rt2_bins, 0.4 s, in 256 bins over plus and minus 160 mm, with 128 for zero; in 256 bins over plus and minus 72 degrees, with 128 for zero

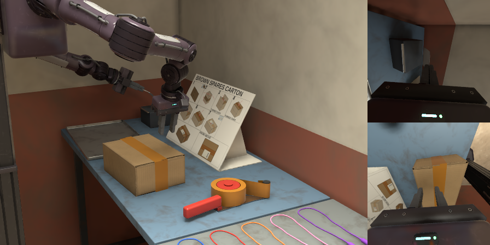R 399 -225 1014, -2 28 -96, -100 -7 0, 30. L 571 421 996, 88 -1 -47, 47 -1 88, 0. Base. Camera -238 -1616 1511, 43 85 -30, 89 -45 -1

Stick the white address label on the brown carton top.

0 128 128 128 128 128 128 185 132 128 150 128 128 128 254 128 128 128
